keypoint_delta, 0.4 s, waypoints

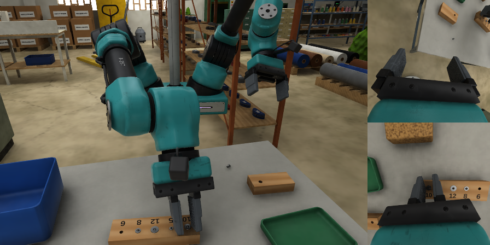R 2 327 302, 12 83 -54, -97 -1 -23, 19. L 237 233 682, -2 73 -69, -93 -27 -26, 94. Camera 369, 0 43 90, 100 1 0

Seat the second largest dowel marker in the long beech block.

R501492501506502504495502500 L500500500
